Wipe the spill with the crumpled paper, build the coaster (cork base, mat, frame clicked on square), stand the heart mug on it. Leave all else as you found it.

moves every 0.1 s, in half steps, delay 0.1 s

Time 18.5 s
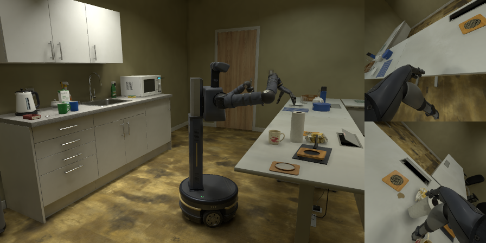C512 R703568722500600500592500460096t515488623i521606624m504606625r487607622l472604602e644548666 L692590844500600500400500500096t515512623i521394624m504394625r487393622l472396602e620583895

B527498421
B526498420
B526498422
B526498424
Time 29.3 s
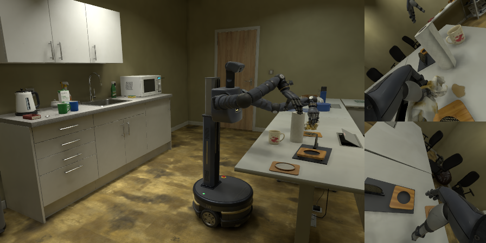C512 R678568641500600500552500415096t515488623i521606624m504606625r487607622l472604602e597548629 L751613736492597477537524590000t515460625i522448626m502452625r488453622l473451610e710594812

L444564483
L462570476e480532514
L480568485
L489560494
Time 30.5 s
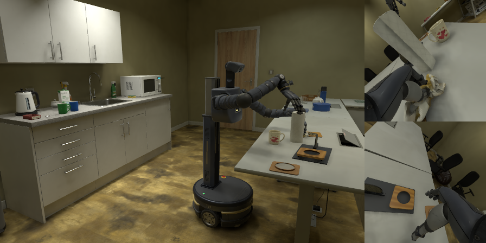C512 R678568641500600500552500415096t515488623i521606624m504606625r487607622l472604602e597548629 L733634737492597477537524590000t515460625i522448626m502452625r488453622l473451610e699606826

L518500515
L533500503
L536500493
L534500486
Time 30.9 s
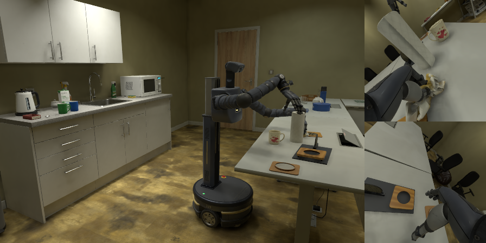C512 R678568641500600500552500415096t515488623i521606624m504606625r487607622l472604602e597548629 L739634737491597477537524590000t515460625i522448626m502452625r488453622l473451610e701605823

L532500481
L527498477
L518500477
L508500484
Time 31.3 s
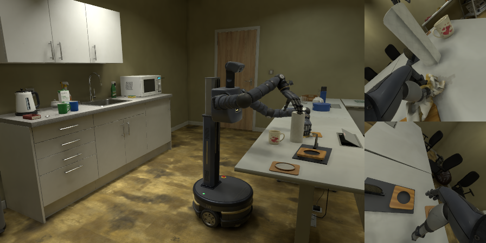C512 R678568641500600500552500415096t515488623i521606624m504606625r487607622l472604602e597548629 L745633733491597477537524590000t515460625i522448626m502452625r488453622l473451610e704604816

L503500492
hold
hold
L498500499
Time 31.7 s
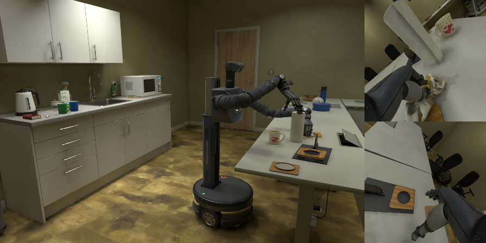C512 R678568641500600500552500415096t515488623i521606624m504606625r487607622l472604602e597548629 L745634732491597477537524590000t515460625i522448626m502452625r488453622l473451610e704604815

L491500497
L481498494
L470500496
L463500502
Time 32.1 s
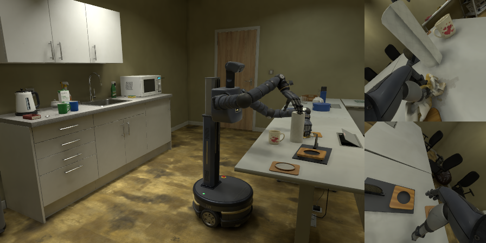C512 R678568641500600500552500415096t515488623i521606624m504606625r487607622l472604602e597548629 L741633731491597477537524590000t515460625i522448626m502452625r488453622l473451610e703605816

L463500509
L466500514
L470500520
L477500526
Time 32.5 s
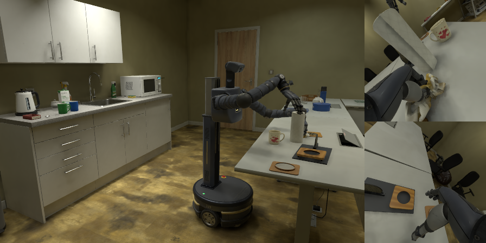C512 R678568641500600500552500415096t515488623i521606624m504606625r487607622l472604602e597548629 L734633733492597477537524590000t515460625i522448626m502452625r488453622l473451610e700607823

L490500528
L507500528
L524500517
L532500505
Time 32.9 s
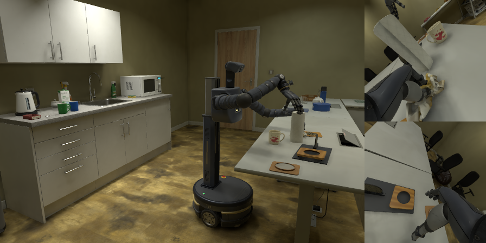C512 R678568641500600500552500415096t515488623i521606624m504606625r487607622l472604602e597548629 L735633739491597477537524590000t515460625i522448626m502452625r488453622l473451610e699606827

L535500495
L535500489
L533500484
L529500478
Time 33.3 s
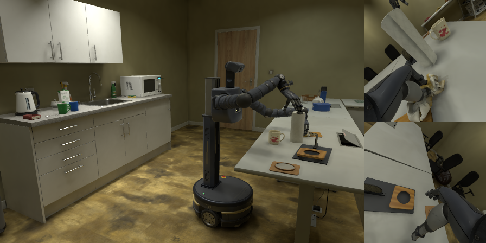C512 R678568641500600500552500415096t515488623i521606624m504606625r487607622l472604602e597548629 L743633736491597477537524590000t515460625i522448626m502452625r488453622l473451610e702605820

L522500472
L511500468
L492500474
L474500483
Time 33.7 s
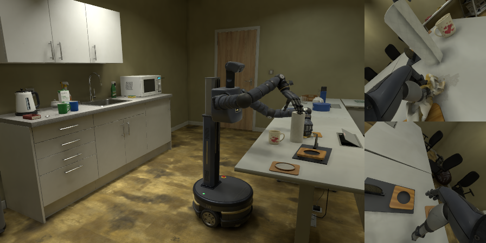C512 R678568641500600500552500415096t515488623i521606624m504606625r487607622l472604602e597548629 L745633731491597477537524590000t515460625i522448626m502452625r488453622l473451610e704605814

L467500493e493504521
L463500502
L465500509
L466500514
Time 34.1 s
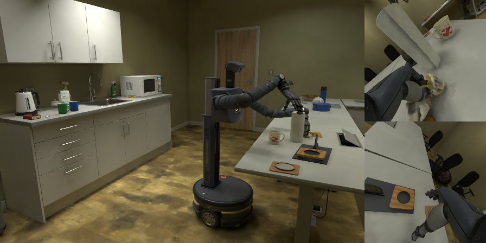C512 R678568641500600500552500415096t515488623i521606624m504606625r487607622l472604602e597548629 L737634730492597478537524590000t515460625i522448626m502452625r488453622l473451610e702606819

L468498519
L473500525
L482500530
L495500532
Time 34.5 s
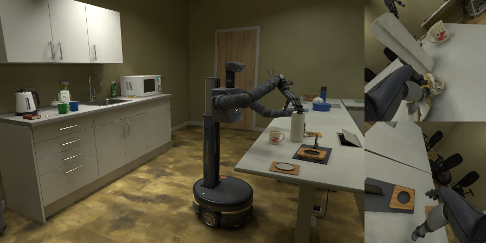C512 R678568641500600500552500415096t515488623i521606624m504606625r487607622l472604602e597548629 L731633736491597477537524590000t515460625i522448626m502452625r488453622l473451610e699606827

L512500527
L525500519
L533500509
L536500499
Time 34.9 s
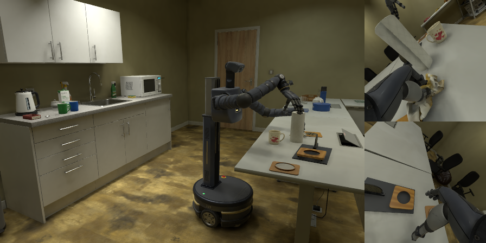C512 R678568641500600500552500415096t515488623i521606624m504606625r487607622l472604602e597548629 L737634740491597477537524590000t515460625i522448626m502452625r488453622l473451610e699605828

L537500491
L536500487
L532500481
L529500478
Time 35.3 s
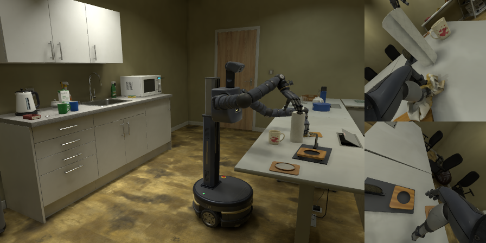C512 R678568641500600500552500415096t515488623i521606624m504606625r487607622l472604602e597548629 L744633737491597477537524590000t515460625i522448626m502452625r488453622l473451610e703604820

L522500472
L515494469
L506472477
L503448484
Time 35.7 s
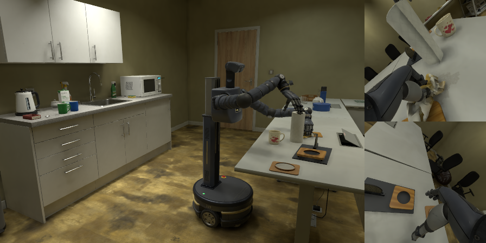C512 R678568641500600500552500415096t515488623i521606624m504606625r487607622l472604602e597548629 L747631731491597477537524590000t515460625i522448626m502452625r488453622l473451610e705603813

L509438473
L515442455
L522458436
L527476427
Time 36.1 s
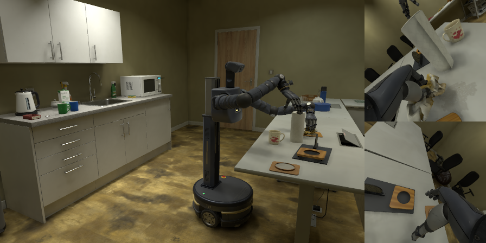C512 R678568641500600500552500415096t515488623i521606624m504606625r487607622l472604602e597548629 L750619722491597477537524590000t515460625i522448626m502452625r488453622l473451610e710597804

L522488442
L512492464
L505496485
hold
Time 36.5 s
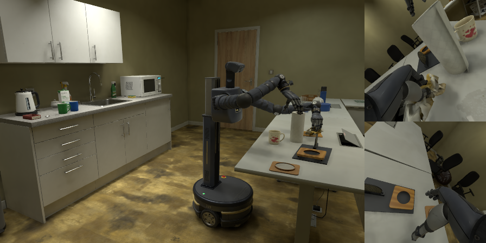C512 R678568641500600500552500415096t515488623i521606624m504606625r487607622l472604602e597548629 L754617713491597477537524590000t515460625i522448626m502452625r488453622l473451610e712593793

hold
hold
L498498489
L493498472
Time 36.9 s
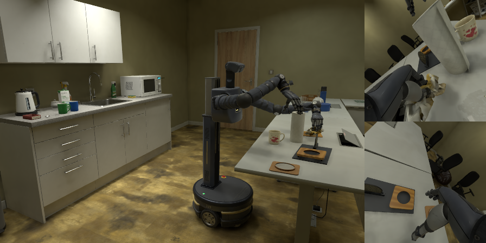C512 R678568641500600500552500415096t515488623i521606624m504606625r487607622l472604602e597548629 L754617712491597477537524590000t515460625i522448626m502452625r488453622l473451610e711593793

L484500446
L479506430
L482528441
L489548465
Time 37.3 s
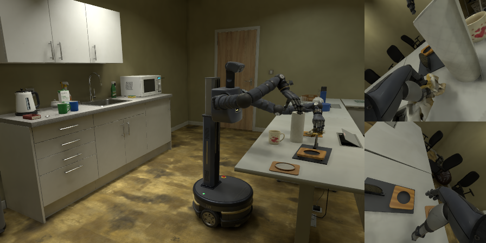C512 R677568641500600500552500414096t515488623i521606624m504606625r487607622l472604602e597548629 L750620700491597478537524590000t515460625i522448626m502452625r488453622l473451610e710592784

L494548485
L499534496
L500518500
hold
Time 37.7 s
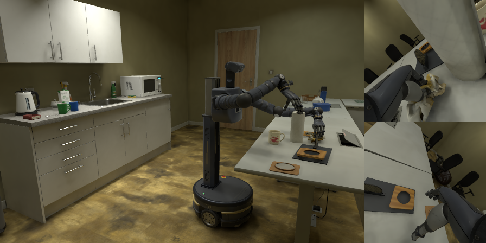C512 R678568641500600500552500415096t515488623i521606624m504606625r487607622l472604602e597548629 L750628698491597477537524590000t515460625i522448626m502452625r488453622l473451610e709595782

hold
hold
hold
R509508503501496498500t500504501i500496501m500496500r500496500l500497502e499490502 Lt504471486i497519491l499500500
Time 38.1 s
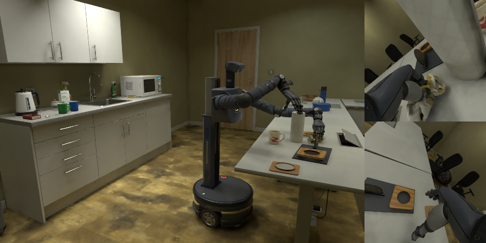C512 R678568641500600500552500415096t515488623i521606624m504606625r487607622l472604602e597548629 L750628698491597477537524590000t515460625i522448626m502452625r488453622l473451610e709595782

R523518506503492497500t500512501i500488501m500488500r500488500l500491505e501490503 L500498500t502483492i498509496m501498499r499492501l498493501e503494505
R545530511504486495500t500511501i500488501m500488500r500488500e512508502 L500486500t501508499i499485501m501481501r499478502l497479502
R564544517505480491500t500513500i500488500m500488500r500488500l501491504e524524504 L500472500t500525500i500476500m501472501r499470500l499471500
R578556520508476490500t500511500i500489500m500488500r500488500l501490503e532536506 L500452500t501531501i499476500m501471501r500477500l501478499
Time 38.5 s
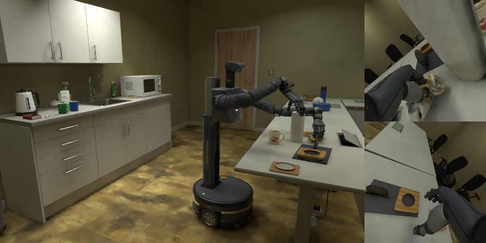C512 R689576644504600504562500422074t515502624i521591626m504592625r488592622l472594607e599550630 L749624698491597477537524590025t515472624i522432627m503432626r487429623l470428611e709593783

R583560522508474490500t500512500i500489500m500488500r500488500l501491502e539546511 L502436501t500523501i500482499r501490498
R583560522508472488500t500506500i500498500m500498500r500494500l500494501e540550512 L503426503t500509500i499492499r501493499l502492499
R585560522508472488500t501522497i500490499m500495499r500495500l500495500 L507428511m500498500l501495499
R585562522508472488500t500501500i500499500m500499500 L518434527
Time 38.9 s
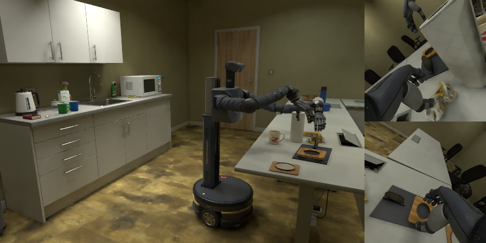C512 R708589650510599512577500436049t515519624i521580625m504584625r488583622l473584609e608559633 L751608700492597477537524590053t515487625i521420626m504419626r488420622l472418609e712586783

R583564522508474488500t501519497i500488499m500492499 L531448546
R582558521508474488500t499493501i500501500m500497500 L542456558
R574550519508476490500 L542464558
R552536513505484491500 L533474547
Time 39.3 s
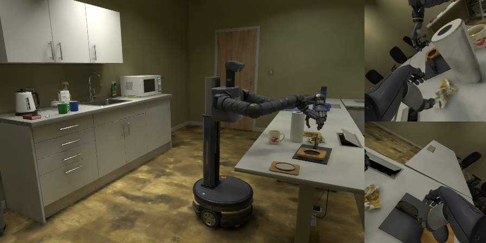C512 R725601654513597520588498452048t515516624i521579625m504580625r488581622l473583609e617568638 L759599712491597477537525590053t515487625i521420626m504419626r488419622l472417609e714580787

R531522508502490494500 L520484530
R514510503 L508492513
R504502499
hold
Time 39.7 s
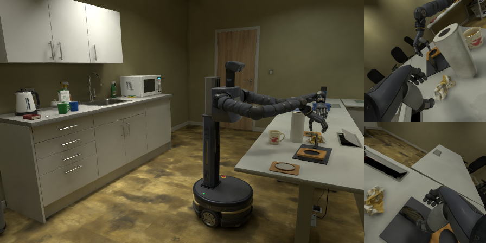C512 R727603655514597521589497454051t514514624i521580625m504580625r488581622l473583609e620570641 L761598714491597477537524590053t515487625i521420626m504419626r488419622l472417609e715578788

L500500500
Rt501504500i500496500m500496500r500496500l500495500
R500506500t501505500i500495500r500495500l500494500
R501512503501500498500m500496500r500495500
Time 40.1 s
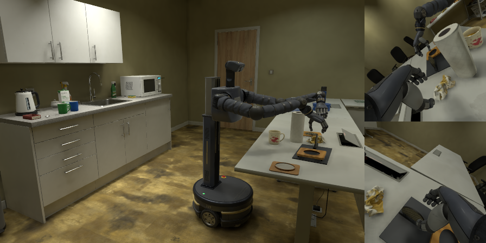C512 R727603655515597521589496454046t515517624i521577625m504577625r488578622l473579609e620570641 L761598714491597477537524590053t515487625i521420626m504419626r488419622l472417609e715577787

R503524505t500504500i500495500m500496500r500495500l500495500
R504532506t500504500i500496500m500496500r500495500l500495500
R506536508t500504500i500496500m500496500r500495500l500495500
R506536508t500504500i500496500m500496500r500495500l500495500
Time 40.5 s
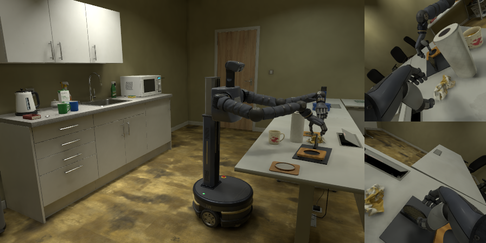C512 R728609656515597521589496454036t515521624i521572625m504572625r488572622l473573609e620574641 L761598714491597477537524590053t515487625i521420626m504419626r488419622l472417609e715577787

R504528506t500504500i500496500m500496500r500495500l500495500
R501516503t500504500i500496500m500496500r500495500l500495500
Rt500504500i500496500m500496500r500495500l500495500
Rt500504500i500496500m500496500r500495500l500495500
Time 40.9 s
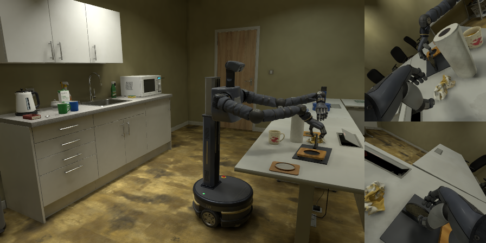C512 R729614657515597521589496454027t515526624i521567625m504568625r488566622l473567609e620576642 L761598714491597477537524590053t515487625i521420626m504419626r488419622l472417609e715577787

Rt500505500i500496500m500496500r500495500l500495500
Rt500505500i500496500m500496500r500495500l500495500
Rt500505500i500496500m500496500r500495500l500495500
Rt500505500i500496500m500496500r500495500l500495500
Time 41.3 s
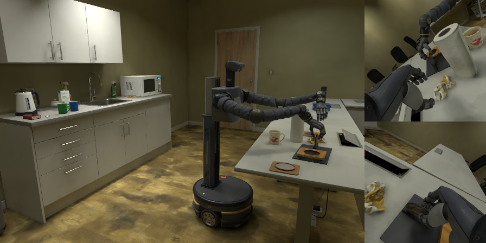C512 R729614657515597521589496454017t515531625i521562625m504563625r488560622l472561609e620576642 L761598714491597477537524590053t515487625i521420626m504419626r488419622l472417609e715577787

Rt500505500i500495500m500496500r500494500l500495500
R500500500t499505500i500495500m500496500r500494500l500495500
Rt499505500i500495500m500496500r500494500l500495500
Rt500505500i500495500m500496500
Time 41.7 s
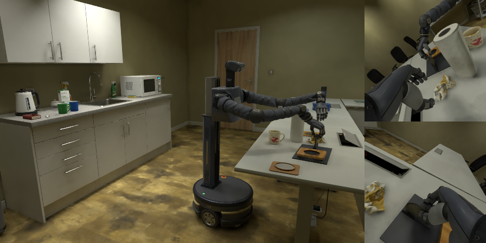C512 R729614657515597521589496454006t515537625i521557625m504558625r488553622l472555609e620576642 L761598714491597477537524590053t515487625i521420626m504419626r488419622l472417609e715577787

Rt500505500i500495500m500496500
Rt500500499i500500499m500496501
R500498500t500500499m500496500
R500488500t500506499i500496499m500501500l500498500
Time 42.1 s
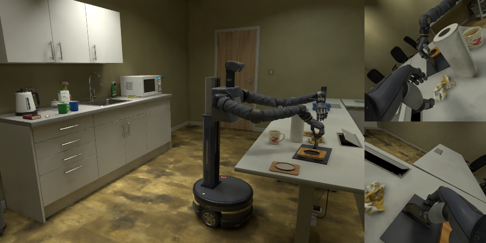C512 R729614657515597521589496454003t515537625i521556625m504553626r488551622l472553609e620576642 L761598714491597477537524590053t515487625i521420626m504419626r488419622l472417609e715577787

R500472500t501511498i500494499m500501499r500498499
R495454496500502500500t501515496i499491498m500499499l500498500
R486442491496504499500t501515495i499491497m500498499r500497499
R463442473489508494500i499490497e465472471
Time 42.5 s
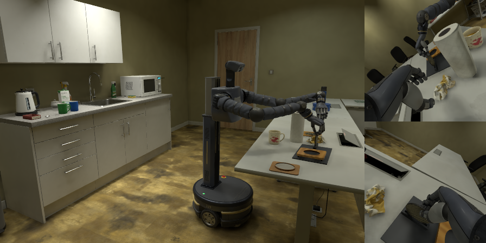C512 R728605656516597520588495453001t515539625i521555626m504554625r487551622l472551609e620572641 L761598714491597477537524590053t515487625i521420626m504419626r488419622l472417609e715577787

R439452456484512492500e441472457
R424460445480516491500
R421468442478518490500i499490496r501497499
R419472439476518490500
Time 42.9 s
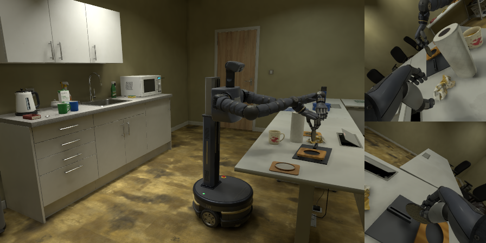C512 R713596644525597503581481445001t515539625i521555626m504554625r487550622l472551609e605568632 L761598714491597477537524590053t515487625i521420626m504419626r488419622l472417609e715578787

R417480438476518490500
R415488438478518490500
R415496438478518490500e418498481
R415500438476518490500
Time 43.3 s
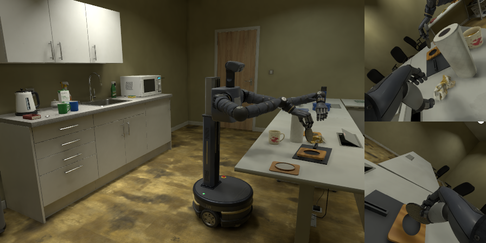C512 R695592630531593483571465439001t515539625i520555626m504554625r488550622l472551609e587568626 L761598714491597477537524590053t515487625i521420626m504419626r488419622l472417609e715578787

R417502438476518490500
R417504438478518490500
R418508436478518490500
R417516438476518490500
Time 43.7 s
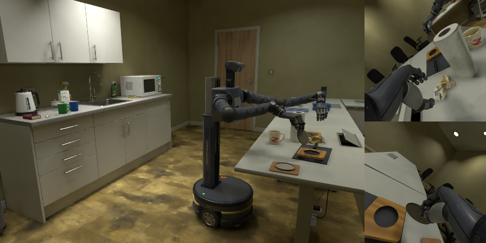C512 R677593615535586462559448438000t515539625i520555626m504554625r488550622l472551609e568570624 L761598714491597477537524590053t515487625i521420626m504419626r488419622l472417609e715578787

R419524439476520490500e425504509
R423534440476520490500e433506511
R426544443476518490500e443506512
R429556447476518490500
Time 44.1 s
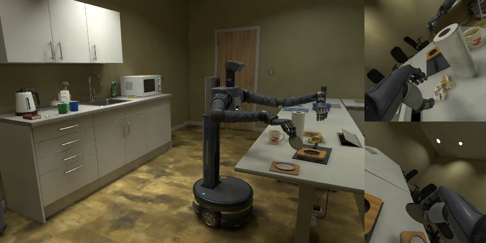C512 R660600601535574443545433441000t515539625i520555626m504554625r488550622l472551609e553571627 L761598714491597477537524590053t515487625i521420626m504419626r488419622l472417609e715578787

R433562448476520490500
R440562452478518490500
R448558459480516491500t500513495i500489496r500498499
R461542472485512495500
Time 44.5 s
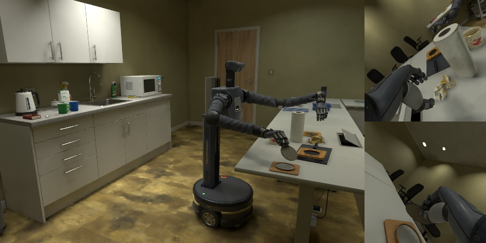C512 R647612590531561427532421448001t515539625i521555626m504554625r487550622l472551609e547576629 L761598714491597477537524590053t515487625i521420626m504419626r488419622l472417609e715577787

R476526483491506497500
R490512492
R499502497498502499500
hold
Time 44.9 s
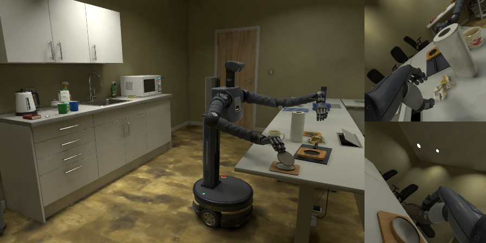C512 R643616587530557423529418451001t515538625i522554626m504554625r487550622l472551609e547577629 L761598714491597477537524590053t515487625i521420626m504419626r488419622l472417609e715577787

hold
R499502502498498499500
R499508504496494499500
R497520501494494498500
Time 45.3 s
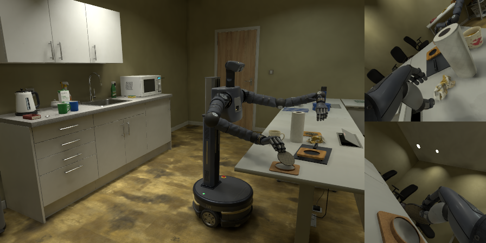C512 R643617588532555423530417453001t515538625i522554626m504554625r487550622l472551609e547578629 L761598714491597477537524590053t515487625i521420626m504419626r488419622l472417609e715578787

R498528499495494496500
R501524498
R501516498
R500506500
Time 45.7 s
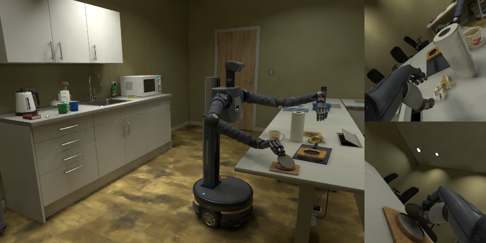C512 R643621587535553423530416455001t515538625i522554626m504554625r487550622l472551609e548580630 L761598714491597477537524590053t515487625i521420626m504419626r488419622l472417609e715577787

R500502500
R500500500
hold
Rt500510497i499492497m500499500
